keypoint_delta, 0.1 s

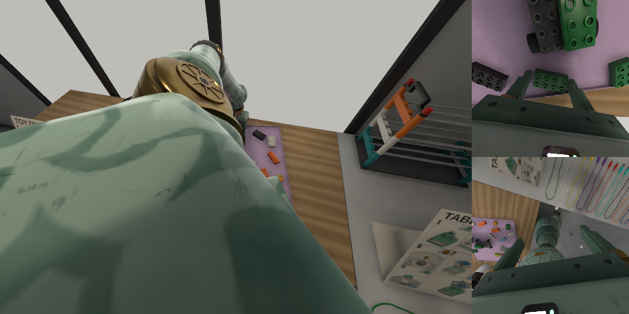R 373 165 -95, 0 100 0, 29 0 -96, 110. L 2 659 631, 1 100 0, -91 0 42, 71. Base. Head 73 55. Camera 686, 0 82 57, 100 0 0

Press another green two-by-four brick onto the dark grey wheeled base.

R500500500 L500501500500500501500500501
